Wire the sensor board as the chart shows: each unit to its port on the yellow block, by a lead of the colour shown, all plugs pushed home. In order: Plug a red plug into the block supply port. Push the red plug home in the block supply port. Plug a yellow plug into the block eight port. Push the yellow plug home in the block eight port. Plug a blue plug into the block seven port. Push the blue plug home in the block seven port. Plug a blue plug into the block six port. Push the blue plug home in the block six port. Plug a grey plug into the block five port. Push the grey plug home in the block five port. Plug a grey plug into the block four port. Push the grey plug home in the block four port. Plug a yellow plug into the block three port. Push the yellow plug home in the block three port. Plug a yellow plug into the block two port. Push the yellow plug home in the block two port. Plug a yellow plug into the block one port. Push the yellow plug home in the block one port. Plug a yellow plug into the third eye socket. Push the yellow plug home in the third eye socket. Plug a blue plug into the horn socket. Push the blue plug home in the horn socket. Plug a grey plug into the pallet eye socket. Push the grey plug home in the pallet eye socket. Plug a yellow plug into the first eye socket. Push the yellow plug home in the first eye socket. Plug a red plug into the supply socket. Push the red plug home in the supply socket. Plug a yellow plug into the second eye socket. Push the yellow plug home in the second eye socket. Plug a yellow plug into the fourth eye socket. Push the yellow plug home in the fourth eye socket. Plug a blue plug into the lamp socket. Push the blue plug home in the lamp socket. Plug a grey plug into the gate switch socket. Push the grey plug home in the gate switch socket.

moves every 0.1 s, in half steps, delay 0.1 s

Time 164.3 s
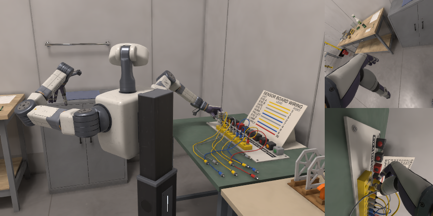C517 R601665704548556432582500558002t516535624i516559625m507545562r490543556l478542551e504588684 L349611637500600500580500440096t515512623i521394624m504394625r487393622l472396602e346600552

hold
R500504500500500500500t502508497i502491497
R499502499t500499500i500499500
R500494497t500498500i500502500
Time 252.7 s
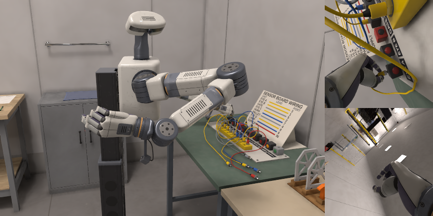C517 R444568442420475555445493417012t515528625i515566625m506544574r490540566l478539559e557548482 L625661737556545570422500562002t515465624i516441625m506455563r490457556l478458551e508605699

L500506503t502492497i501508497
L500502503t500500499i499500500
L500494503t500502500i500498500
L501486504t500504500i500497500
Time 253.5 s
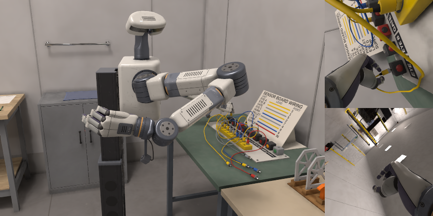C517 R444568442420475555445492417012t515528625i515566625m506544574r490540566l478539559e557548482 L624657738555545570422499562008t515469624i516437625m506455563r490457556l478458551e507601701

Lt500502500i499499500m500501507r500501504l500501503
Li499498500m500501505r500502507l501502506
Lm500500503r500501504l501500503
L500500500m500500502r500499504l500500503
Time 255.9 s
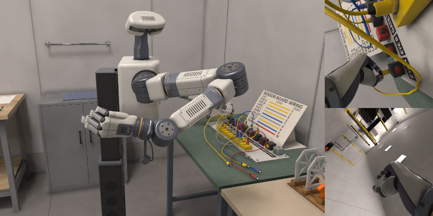C517 R444568441420475555445493417012t515528625i515566625m506544574r490540566l478539559e557548482 L625659737556545570422500562000t514462624i516445626m507457565r491460558l479460552e508604700

L496506501t501509500i499491499m500499507r500500505l500501503
L494502497t501510500i499490499m500500506r500500504l500501506
L490496490t501509501i499490500m500500502
L486488483t500503501i499495500m499500502r500500502l500500503
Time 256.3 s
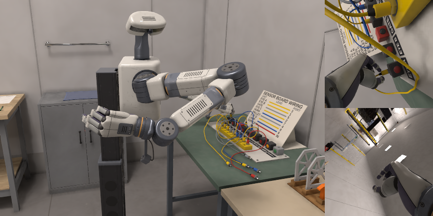C517 R444568442420475555445492417012t515528625i515566625m506544574r490540566l478539559e557548482 L624660737555545570422500562009t515470624i515436625m507456573r491460563l479461558e507603700

L481478466497500500500i500499500r500500502
L475470449494498500500i500501500
L475460429484492501500r499500502
L478456418476488501500i500501500
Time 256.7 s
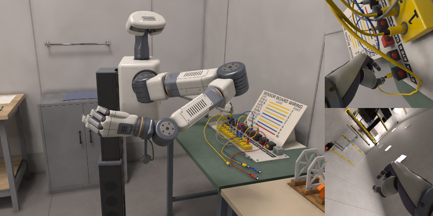C517 R444568442420475555445492417012t515528625i515566625m506544574r490540566l478539559e557548482 L619655728554548569421501561012t515472625i515434625m506456574r491460565l479461559e499602704

L484450407472486503500
L488450402470486504500
L492448401469486503500
L492452404469488503500
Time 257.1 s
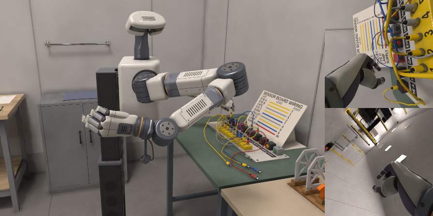C517 R444568442420475555445492417012t515528625i515566625m506544574r490540566l478539559e557548482 L616644708546563563415512551012t515472625i515434625m506456574r490460566l479461560e494599707

L494454402469488503500
L494454402469486503500
L492462398469486503500e527514485
L494468397470486504500
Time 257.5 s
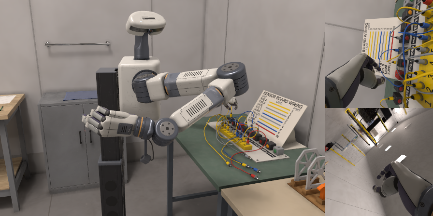C517 R444568442420475555445492417012t515528625i515566625m506544574r490540566l478539559e557548482 L613634684539578549410522537012t515472625i515434625m506456574r490460566l479461560e498601705

L492478395470486504500
L492486395470486501500
L492496392470486501500
L491504394470486504500
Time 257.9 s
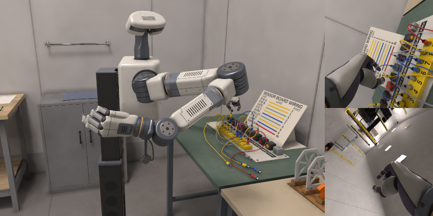C517 R444568442420475555445492417012t515528625i515566625m506544574r490540566l478539559e557548482 L612631664534587536407526524012t515472625i515434625m506456574r490460566l479461560e504606700

L492508395470486504500
L492510395470486504500
L491512394470486501500e532544438
L490512392470486501500e529542435
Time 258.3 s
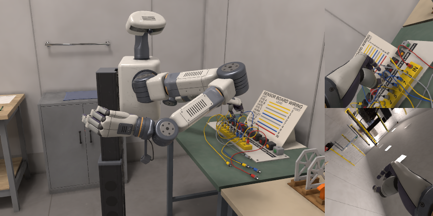C517 R444568442420475555445492417012t515528625i515566625m506544574r490540566l478539559e557548482 L609634637528594517404528506012t515472625i515434625m506456574r490460566l479461560e513619685

L491512391469486503500e526542430
L491514394470488504500
L491514394472486503500
L491514394472486503500
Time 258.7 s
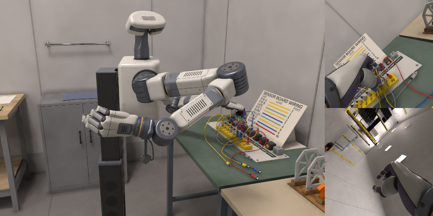C517 R444568442420475555445492417012t515528625i515566625m506544574r490540566l478539559e557548482 L607636617526597500404526492012t515472625i515434625m506456574r490460566l479461560e517626673

L490514392469486503500
L490516395469486503500e504530421
L490524395469486503500e501526426
L491534400470486501500e503514443
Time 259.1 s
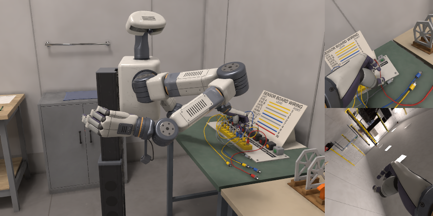C517 R444568442420475555445492417012t515528625i515566625m506544574r490540566l478539559e557548482 L605639593525595481405520476012t515472625i515434625m506456574r490460566l479461560e519633655

L491546402470486501500e495516446
L492554409470486501500e481522440
L491566414469488503500
L492572424470488501500
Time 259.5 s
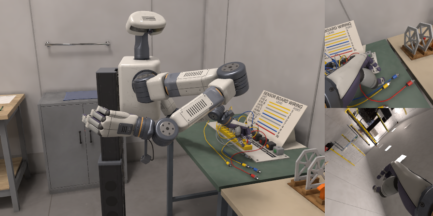C517 R444568442420475555445492417012t515528625i515566625m506544574r490540566l478539559e557548482 L603650572526589463408512463012t515472625i515434625m506456574r490460566l479461560e517638642

L491576431472486503500
L492572438475488503500
L495558449482492501500e479508464
L495546460486494500500e496502482
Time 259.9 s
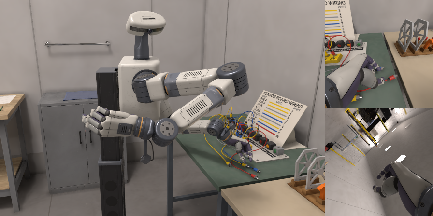C517 R444568442420475555445492417012t515528625i515566625m506544574r490540566l478539559e557548482 L602665557528581449411502454012t515472625i515434625m506456574r490460566l479461560e509642630

L497524480e503500494
L500508494e501500499
Le501498499
hold
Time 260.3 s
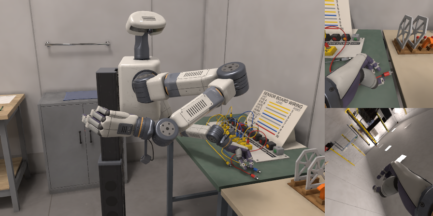C517 R444568442420475555445492417012t515528625i515566625m506544574r490540566l478539559e557548482 L601669553530579446412500452012t515472625i515434625m506456574r490460566l479461560e509643628

hold
hold
hold
L509508494500498500500e517494500
L517518486500496500500e533486499
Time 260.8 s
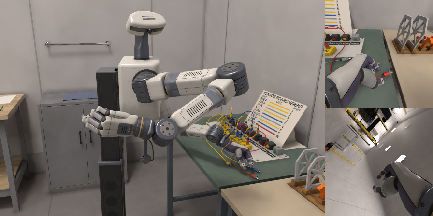C517 R444568442420475555445492417012t515528625i515566625m506544574r490540566l478539559e557548482 L601669553530579446412500452012t515472625i515434625m506456574r490460566l479461560e509642628

L521524482e538482496
L520524480500498500500e535482493
L514522486500498500500e527486493
L509522492500498500500e518490496
